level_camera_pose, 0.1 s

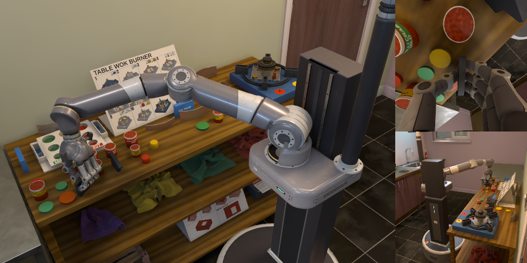R -459 959 996, 1 99 -16, 92 -7 -37, 9, tips 0 -17 175, 30 16 178, 0 15 178, -30 15 178. Base. Camera 1010, -2 60 80, 100 4 0
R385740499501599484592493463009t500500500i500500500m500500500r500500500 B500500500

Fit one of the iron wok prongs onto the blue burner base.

R386738500500599484591493459000t500512495i500493498m500492497r500492497
